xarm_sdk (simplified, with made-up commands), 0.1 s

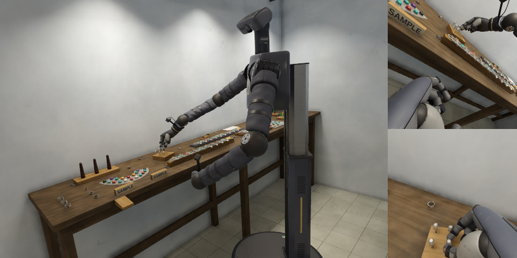R 662 -181 67, 26 40 -88, 81 -59 -2, 0, tips 15 36 123, 16 56 125, 7 44 68, -10 40 60, -21 39 54. L 356 121 12, -53 -81 -24, -85 49 22, 28, tips 16 -17 107, 17 -77 108, 6 -44 74, -10 -40 66, -21 -39 60. Base. Camera 229 1330 521, 14 -97 -22, -99 -13 -9
right.set_servo_cartesian([661.9, -180.9, 67.3, -178.4, -28.4, 53.0])
right.set_gripper_position(0)
right.move_thumb(14.7, 35.6, 123.4)
right.move_index(16.3, 56.1, 125.3)
right.move_middle(6.6, 44.0, 67.6)
right.move_ring(-9.7, 40.2, 59.7)
right.move_little(-21.0, 39.5, 54.2)
left.set_servo_cartesian([356.4, 120.9, 12.2, 137.7, -71.1, -79.2])
left.set_gripper_position(251)
left.move_thumb(16.1, -16.8, 106.6)
left.move_index(16.6, -76.7, 108.1)
left.move_middle(6.3, -43.5, 74.0)
left.move_ring(-9.9, -40.4, 66.0)
left.move_little(-21.2, -38.9, 59.8)
base.move(0.0, 0.0, 0.0)

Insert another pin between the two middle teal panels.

right.set_servo_cartesian([661.2, -181.0, 95.1, -179.2, -28.3, 53.4])
right.move_thumb(16.6, 46.7, 120.4)
right.move_index(17.9, 44.6, 120.4)
right.move_middle(6.6, 44.0, 65.5)
right.move_ring(-9.8, 41.3, 57.6)
right.move_little(-20.8, 39.7, 52.9)
left.set_servo_cartesian([356.3, 120.9, 12.3, 137.8, -71.1, -79.2])
left.set_gripper_position(250)
left.move_thumb(16.0, -16.5, 106.5)
left.move_index(16.6, -76.8, 108.1)
left.move_middle(6.3, -44.0, 74.3)
left.move_little(-20.9, -38.9, 60.0)
